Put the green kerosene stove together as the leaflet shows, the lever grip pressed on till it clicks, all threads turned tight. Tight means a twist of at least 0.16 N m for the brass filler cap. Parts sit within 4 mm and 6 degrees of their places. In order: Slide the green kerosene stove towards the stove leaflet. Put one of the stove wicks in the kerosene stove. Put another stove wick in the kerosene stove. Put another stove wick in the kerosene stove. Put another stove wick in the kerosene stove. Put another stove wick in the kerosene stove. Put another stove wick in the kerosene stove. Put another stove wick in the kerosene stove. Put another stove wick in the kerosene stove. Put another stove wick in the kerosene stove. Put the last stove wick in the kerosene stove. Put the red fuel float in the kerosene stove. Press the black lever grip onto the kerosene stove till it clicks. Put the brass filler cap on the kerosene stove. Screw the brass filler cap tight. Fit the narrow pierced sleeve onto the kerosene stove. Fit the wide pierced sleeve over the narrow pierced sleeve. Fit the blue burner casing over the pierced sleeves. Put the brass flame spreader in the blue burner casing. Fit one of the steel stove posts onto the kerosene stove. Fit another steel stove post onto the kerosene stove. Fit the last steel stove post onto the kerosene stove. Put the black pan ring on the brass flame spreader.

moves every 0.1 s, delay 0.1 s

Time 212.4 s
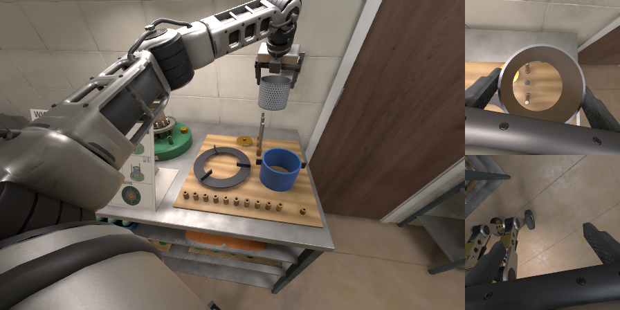C541 R606568222500600500584500446110e604541156 L533542397516586548595500468106e465513333 E533541

L443501506499485500500
L444500507500484500500
L444500507500484500500
L443500507500484500500
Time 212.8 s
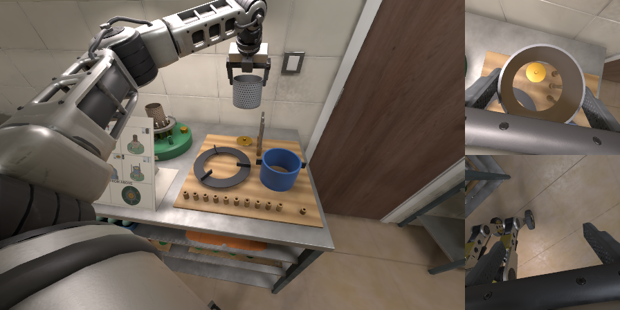C541 R606568222500600500584500446110e604541156 L509542399506587550599500489106e447512334 E533541

L443501506500485500500
L443501506500486501500
L444500507500488501500
L444500507500489500500
